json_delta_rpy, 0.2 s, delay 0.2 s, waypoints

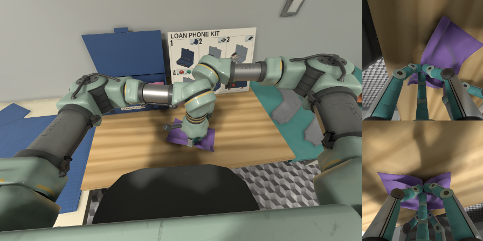R 450 -105 52, -6 3 -100, -80 -60 4, 2, tips 0 -8 146, 9 5 147, -8 5 147. L 368 -70 51, 2 -1 -100, 80 60 1, 2, tips 0 8 146, 7 -6 148, -8 -7 147. Base. Head -4 53. Camera 101 -6 543, 59 -4 -80, -7 -100 0

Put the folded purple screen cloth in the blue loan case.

{"right": {"position": {"x": -3.3, "y": -1.9, "z": 88.6}, "rotation": {"roll": 0.2, "pitch": -0.2, "yaw": -11.8}, "grip": 0.34, "thumb": {"thumb_x": 0.0, "thumb_y": 32.9, "thumb_z": -25.9}, "index": {"index_x": -39.4, "index_y": -22.4, "index_z": -40.9}, "middle": {"middle_x": 38.5, "middle_y": -22.6, "middle_z": -40.4}}, "left": {"position": {"x": 6.1, "y": 13.9, "z": 88.5}, "rotation": {"roll": 0.0, "pitch": 0.0, "yaw": -11.8}, "grip": 0.34, "thumb": {"thumb_x": 0.0, "thumb_y": -33.0, "thumb_z": -25.3}, "index": {"index_x": -39.2, "index_y": 24.6, "index_z": -42.9}, "middle": {"middle_x": 37.3, "middle_y": 23.8, "middle_z": -40.6}}, "head": {"pan": -0.1, "tilt": 0.0}}
